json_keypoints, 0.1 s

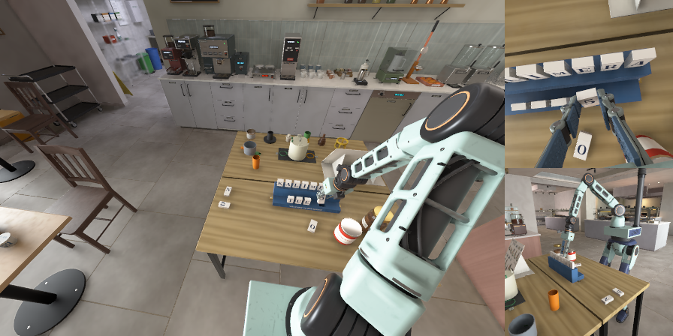R 538 -145 127, 36 3 -93, 13 -99 1, 31. Base. Camera 0 145 821, 70 9 -71, 13 -99 0
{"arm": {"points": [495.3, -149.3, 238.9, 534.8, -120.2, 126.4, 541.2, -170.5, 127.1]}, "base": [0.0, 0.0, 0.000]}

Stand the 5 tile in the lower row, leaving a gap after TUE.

{"arm": {"points": [495.3, -171.6, 226.3, 540.9, -142.5, 117.2, 541.7, -183.6, 114.4]}, "base": [0.0, -0.2, 0.000]}
